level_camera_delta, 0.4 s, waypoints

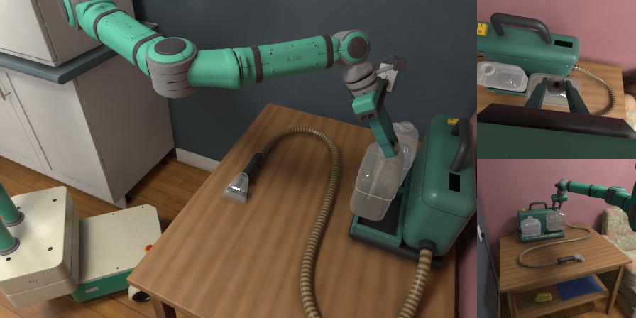R 387 532 675, 51 82 -25, -44 0 -90, 46. Camera 1535, 1 65 76, 100 -1 0

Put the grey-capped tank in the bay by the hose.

R544522502499501499490
